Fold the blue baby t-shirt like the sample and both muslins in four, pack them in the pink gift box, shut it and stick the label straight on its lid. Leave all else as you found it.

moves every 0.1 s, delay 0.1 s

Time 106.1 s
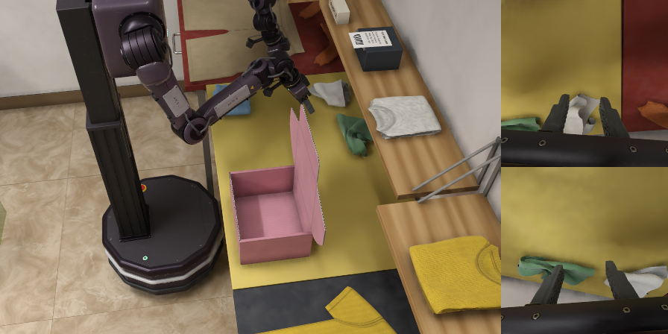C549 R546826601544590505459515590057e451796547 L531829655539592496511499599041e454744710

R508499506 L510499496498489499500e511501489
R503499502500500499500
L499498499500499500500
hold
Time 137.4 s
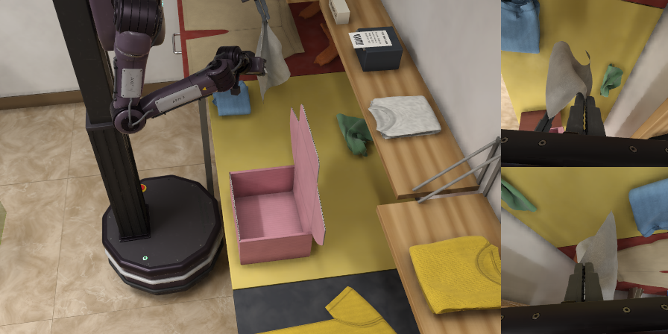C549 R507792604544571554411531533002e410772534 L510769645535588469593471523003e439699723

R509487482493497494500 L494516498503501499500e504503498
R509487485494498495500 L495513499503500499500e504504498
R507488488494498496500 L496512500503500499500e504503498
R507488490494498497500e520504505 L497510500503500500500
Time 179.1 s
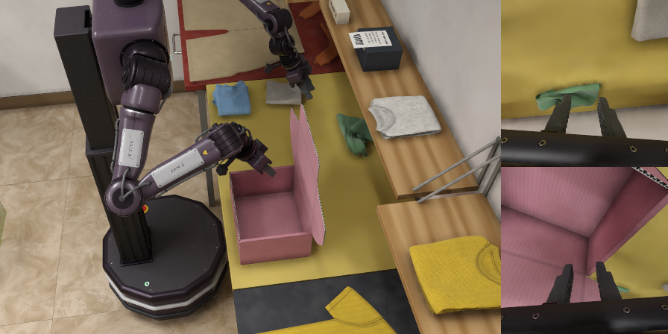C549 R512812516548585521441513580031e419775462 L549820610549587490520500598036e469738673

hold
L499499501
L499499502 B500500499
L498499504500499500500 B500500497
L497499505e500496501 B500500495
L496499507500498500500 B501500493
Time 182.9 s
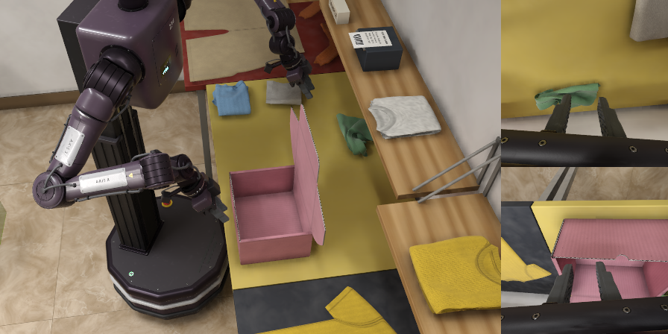C549 R480812474552585497484513598031e373775467 L549819611549587490519500598036e483731681

L494500514500497500500 B501500486
L494499513500498500500 B501500487
L495499511500498500500 B501501489
L496499509500498500500 B500501491
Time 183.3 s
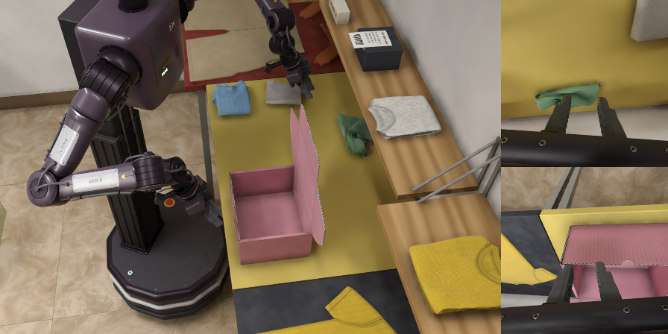C549 R476812471552585495488513598031e369775469 L549819611549587490520500598036e483730681

L497500508500498500500 B500500492
L497500507 B500500493
L497499505500499500500 B500500495
L497499503 B500500496
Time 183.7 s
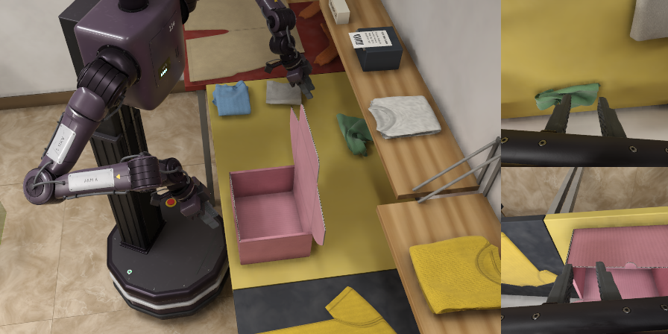C549 R474812470552585493491513599031e367775470 L549820611549587490520500598036e483729681

hold
hold
hold
L507507495500498497500
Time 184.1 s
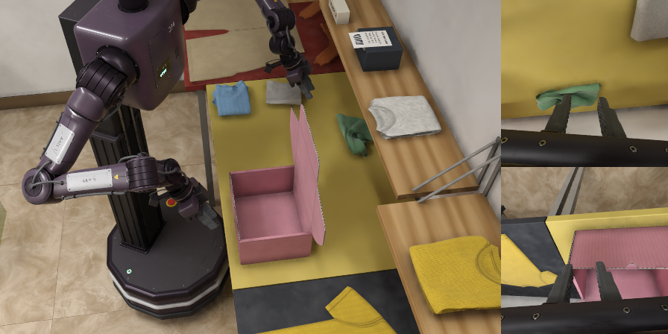C549 R473812469552585493492513599031e366775470 L549819611549587490520500598036e483729680

L514514490499495494497
L518516488499494493500
L519514489499494493500
L519512488499494492500
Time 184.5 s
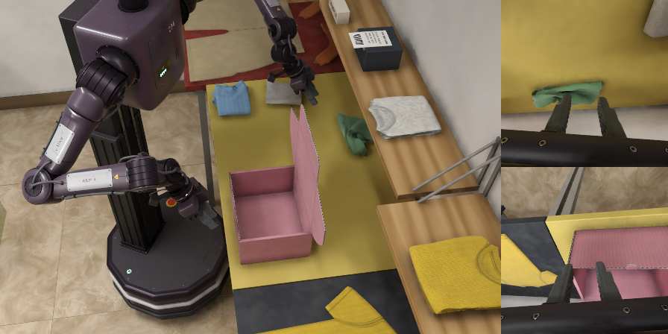C549 R473812469552585493492513599031e367775470 L555825607555583492514500599033e489732677

L519510488500495492500
L520509488500495493500
L522507488499494493500
L523505488499494494500
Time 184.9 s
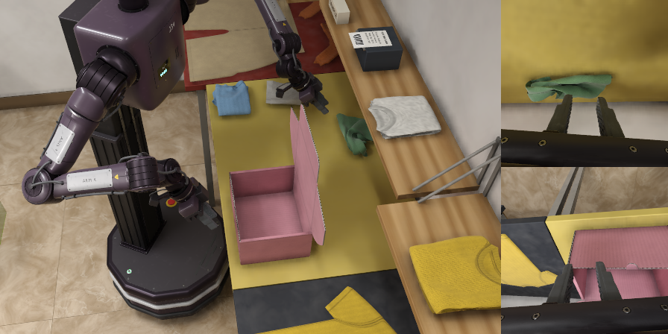C549 R473812469552585493492513599031e366775470 L564830602564577497506499600033e496737670

L524503487500494496500e519508476
L525501485500493498500
L527500485500493498497
L526502486500493498500
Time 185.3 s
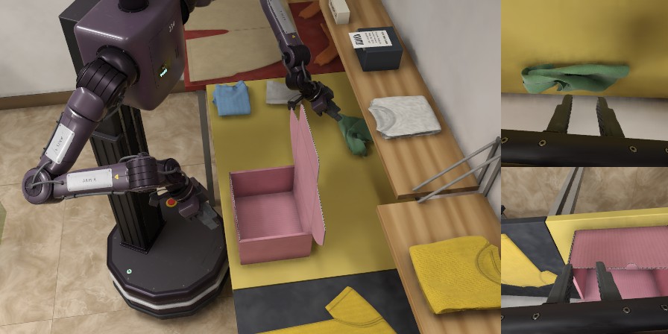C549 R473812469552585493492513599031e366775470 L575832596569573503496500600033e504742660

L526501486500493497500
L524501488501493497500
L523502490500493498500e511509471
L521502492500494499500e510506473
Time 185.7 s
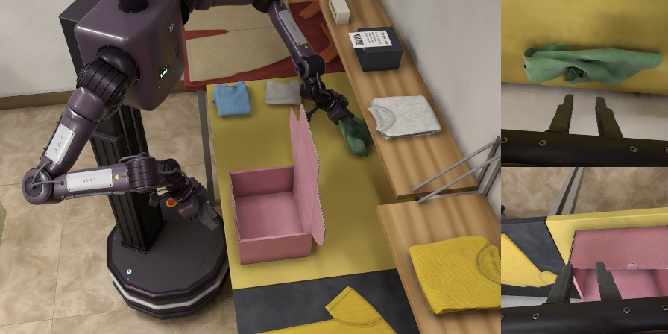C549 R473812469552585493492513599031e366775471 L587833590570570511485500599030e509747648

L520502493500495499500
L518503494500496499500
L517504495500496500500
L516504497500496500500
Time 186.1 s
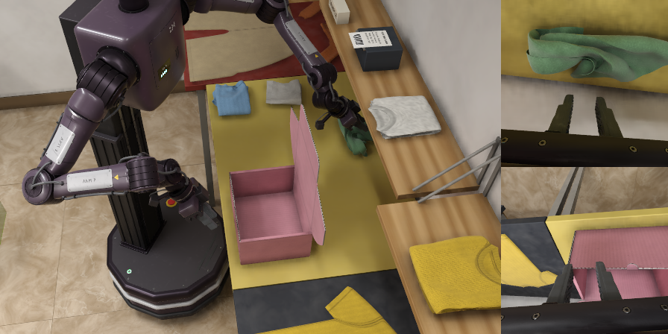C549 R473812469552585493492513599031e366775470 L596835587570569517477500597030e513750637

L513504498500496500500
L507502499
hold
L499499501
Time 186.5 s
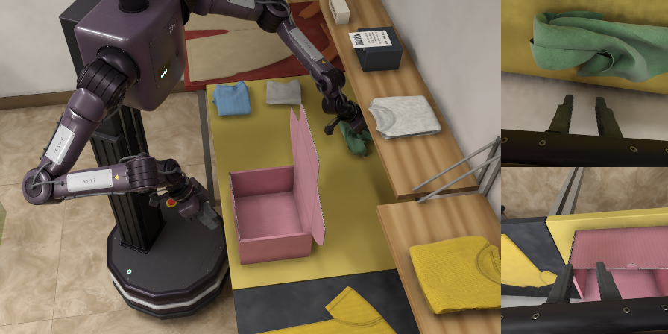C549 R473812469552585493492513599031e366775470 L602837585569570520472500596030e514753630

hold
L500500501
L504505501500499500500
L508511501500498500500
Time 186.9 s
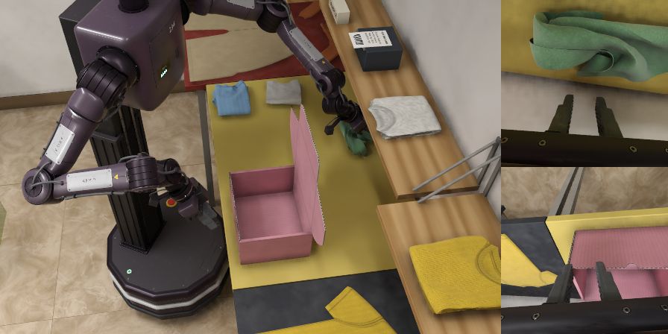C549 R473812469552585493492513599031e366775470 L602837585569569520472500596030e514753630

L509513501
L508512501500499500500
L507511502500498499500
L506510501499498499500
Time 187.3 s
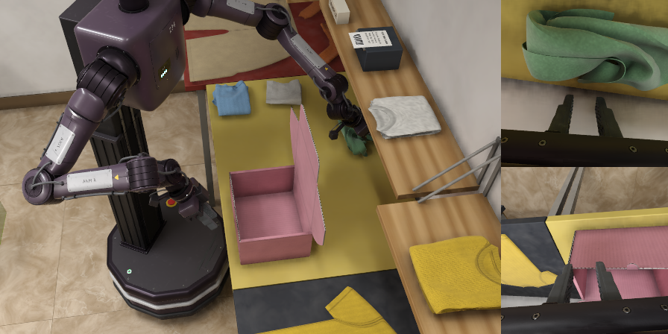C549 R473812469552585493492513599031e366775470 L606842586568570522469500595030e514756623

L504509502
L503507502
L503507501
L503506501
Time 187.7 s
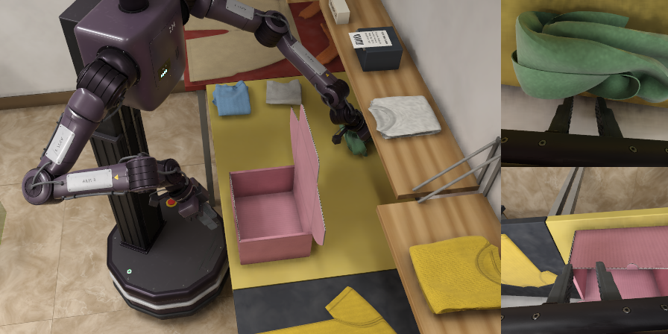C549 R473812469552585493492513599031e366775470 L609847586568569523468500595030e513758618

L501506501
L500504501
L499502500
hold
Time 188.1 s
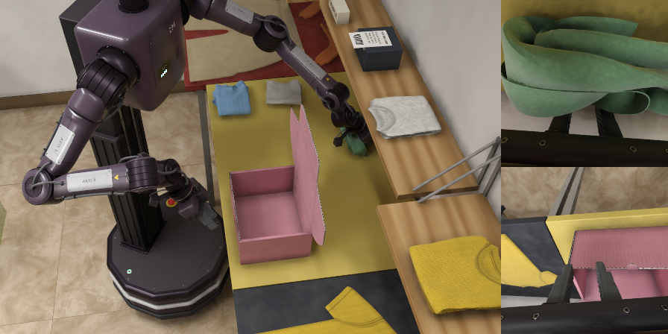C549 R473812469552585493492513599031e366775470 L610850586568569523468500595030e512760614

hold
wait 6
L499500500
L499501500
L498501501
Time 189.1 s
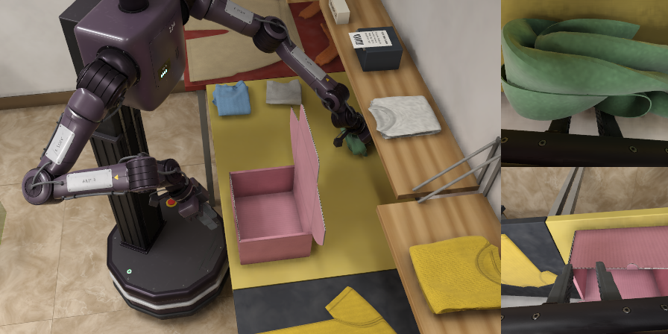C549 R473812469552585493492513599031e366775470 L610850586568569523468500595030e512760614

L498502501500500501495
L498502502
L498502503500500500490
L497502504
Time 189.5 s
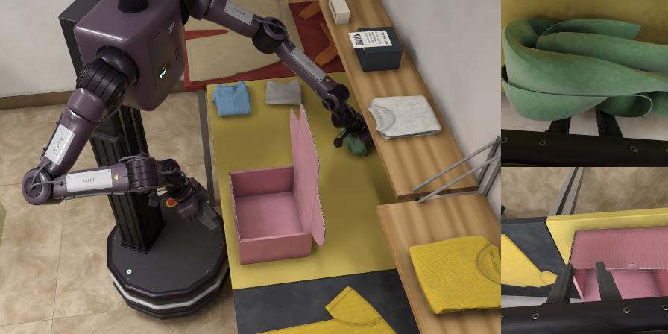C549 R473812469552585493492513599031e366775470 L610850586568569523468500595030e511760613

L497502503499500500494
hold
L498502502500500501495
L497502503
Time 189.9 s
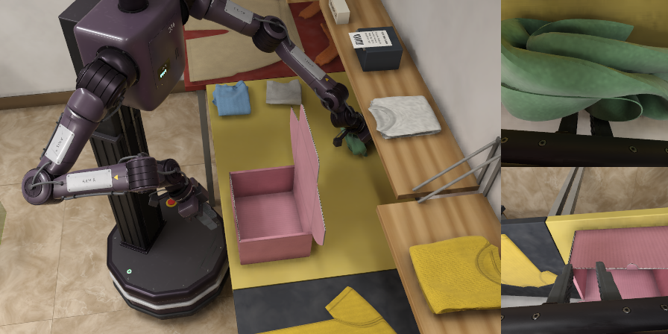C549 R473812469552585493492513599031e366775470 L610850587569569523467501595014e512760614

L497502503500501501497
L497502504
L498502503499500500495
L498502503
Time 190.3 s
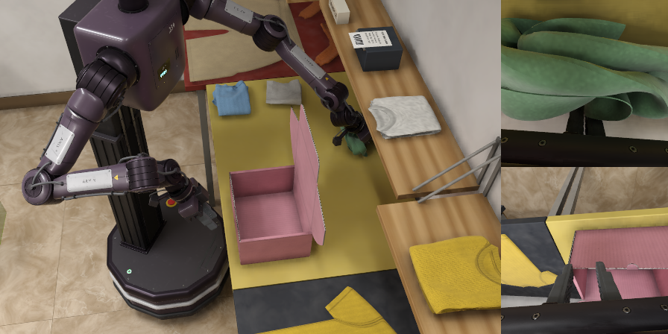C549 R473812469552585493492513599031e366775470 L610850588569569523468500595002e512760616

L497502503500500501500
hold
L498503503
hold
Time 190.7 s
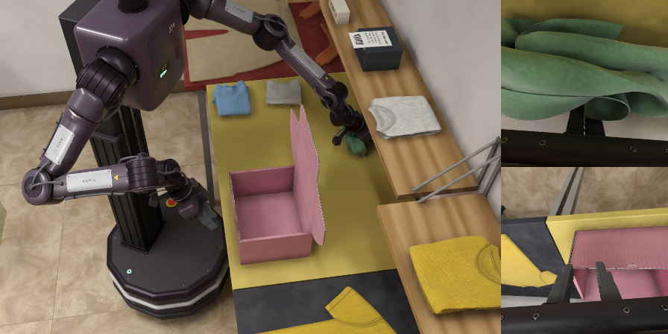C549 R473812469552585493492513599031e366775470 L610850588569569523468500595002e512760617

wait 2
L494494501500501500500
L488488501
L485484501500501499500
L483483500501501499500
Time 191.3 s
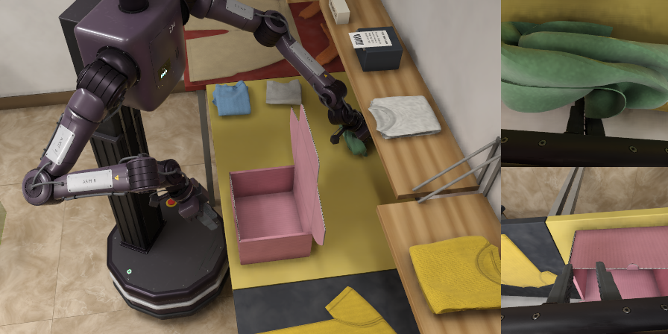C549 R474812469552585493492513599031e366775470 L607848588569569523469500595002e512759622

L482483500501501499500
L482484500
L480486501500502499500
L478487502500504500500e498491521
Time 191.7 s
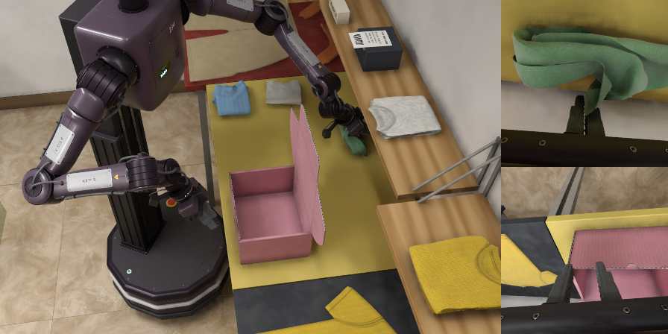C549 R473812469552585493492513599031e366775470 L600841588570568522470500595002e512756632

L475487504500505500500e497489523
L474486505500506500500e495490524
L473487506501506500500e494490524
L472486506500506500500e493489522
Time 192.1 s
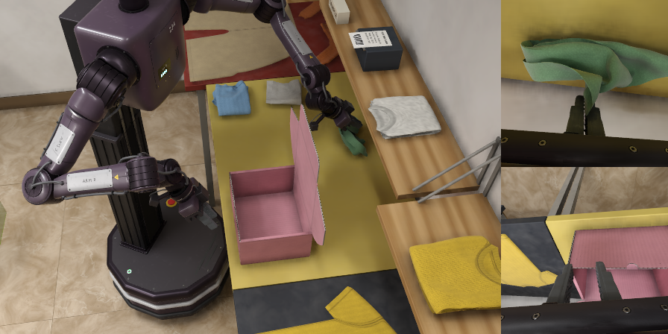C549 R473812469552585493492513599031e366775470 L589835589572568517477500597002e510751643

L471485507500507502500
L471483508500508504500
L469482509500509505500
L468481510499509505500
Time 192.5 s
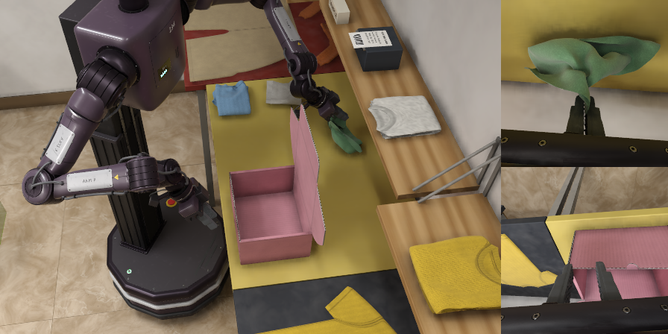C549 R473812469552585493492513599031e366775470 L577828592571570509488499599002e506745655

L469480510499509504500
L471479509500509504500
L472476508499510505500
L473474507498511505500
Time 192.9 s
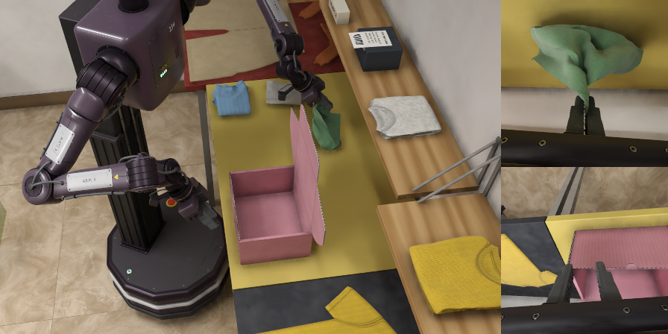C549 R473812469552585493492513599031e366775470 L563820596567574499501500600002e498739668

L474472507498512505500
L475470507498512504500
L477470506498512504500
L479471505498512505500
